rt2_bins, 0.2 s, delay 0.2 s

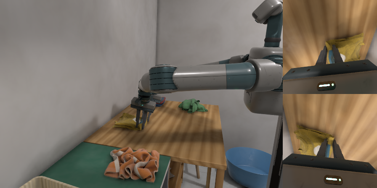R 672 -79 780, 18 19 -97, -98 -9 -20, 24. L 669 42 779, 16 -17 -97, 99 3 16, 24. Base. Camera 334 1135 1254, 28 -93 -24, -96 -29 1

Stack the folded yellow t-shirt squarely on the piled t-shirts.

0 130 128 128 128 128 127 241 129 128 128 128 128 129 244 128 128 128
